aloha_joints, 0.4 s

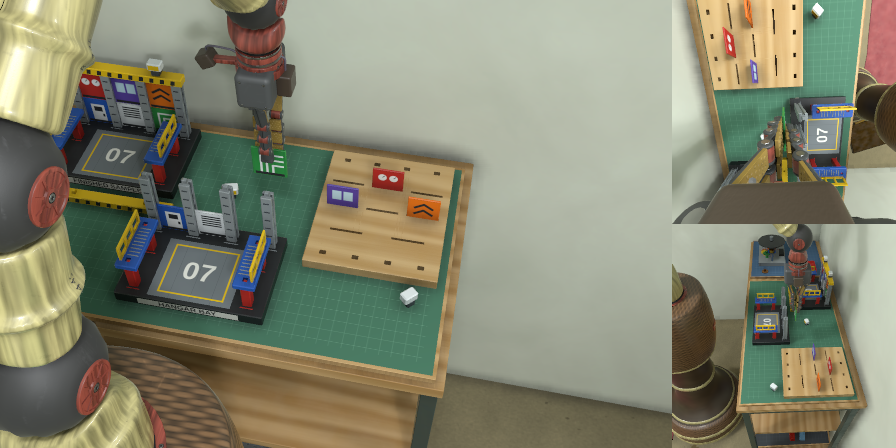R joints 10 10 32 95 0 41 82, 577 -95 223, 1 -1 -100, -100 4 -1, 3. Torso joints 292. Base. Camera -284 -338 1094, 64 10 -76, 16 -99 1
[0.177, 0.171, 0.556, 1.667, -0.002, 0.719, 1.434, 0.02, 0.292, 0.000, 0.000, 0.000]

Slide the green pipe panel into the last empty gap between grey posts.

[0.129, 0.081, 0.570, 1.760, 0.003, 0.714, 1.480, 0.00, 0.292, 0.000, 0.000, 0.000]
